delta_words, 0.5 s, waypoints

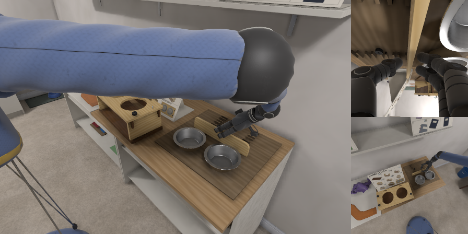R 228 593 773, -49 74 46, -71 -3 -71, 27, tips 0 -25 176, 15 24 178, -15 24 178. Base. Camera 685, 0 56 83, 100 0 0

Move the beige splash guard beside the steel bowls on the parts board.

R right 6 up 26 near 7 tipaway 0 open 1t500499500i500500500m500500500
